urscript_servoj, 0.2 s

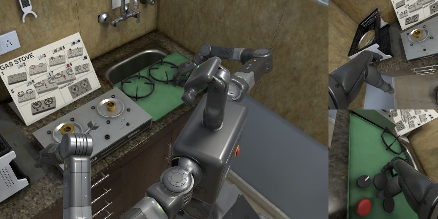R joints 99 104 -116 91 124 -49 -67, 313 -557 842, 0 0 -100, 82 58 0, 68, tips 14 5 125, 24 88 126, 6 88 125, -10 40 66, -21 39 60. L joints 91 75 -54 126 81 -94 48, 393 308 1112, 0 0 -100, -100 0 0, 96, tips 15 12 123, 21 -106 124, 4 -106 125, -13 -107 122, -28 -104 102. Torso joints 278. Base. Camera -129 724 2039, 27 -63 -72, -89 -45 6
servoj([1.7314, 1.8177, -2.0258, 1.5810, 2.1682, -0.8590, -1.1715]) # right
rq_move(76) # right
set_thumb([0.014, 0.005, 0.125]) # right
set_index([0.024, 0.088, 0.126]) # right
set_middle([0.006, 0.088, 0.125]) # right
set_ring([-0.010, 0.040, 0.066]) # right
set_little([-0.021, 0.039, 0.060]) # right
servoj([1.5809, 1.3080, -0.9463, 2.2059, 1.4113, -1.6326, 0.8403]) # left
rq_move(0) # left
set_thumb([0.015, 0.012, 0.123]) # left
set_index([0.021, -0.106, 0.124]) # left
set_middle([0.004, -0.106, 0.125]) # left
set_ring([-0.013, -0.107, 0.122]) # left
set_little([-0.028, -0.104, 0.102]) # left
set_torso([0.278])
set_base([0.000, 0.000, 0.0000])

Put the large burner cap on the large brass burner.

servoj([1.7315, 1.8185, -2.0249, 1.5819, 2.1675, -0.8590, -1.1705]) # right
rq_move(96) # right
set_thumb([0.015, 0.009, 0.124]) # right
set_index([0.024, 0.084, 0.126]) # right
set_middle([0.006, 0.083, 0.125]) # right
